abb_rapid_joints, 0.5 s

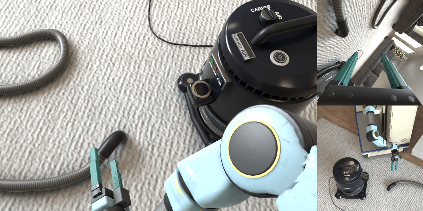R joints 10 108 41 93 6 -95 23, 725 11 234, 90 -26 -35, 42 38 82, 64. Torso joints 312. Camera 527 9 896, 35 -25 -90, -51 -86 4
MoveAbsJ [10.3,108.4,41.0,93.1,5.6,-94.7,22.6], vmax, fine, tool0;
g_MoveTo 64.0;
Set_torso [311.6];

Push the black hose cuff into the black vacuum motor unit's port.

MoveAbsJ [10.5,107.8,41.3,94.0,5.8,-95.1,22.4], vmax, fine, tool0;
Set_torso [260.1];
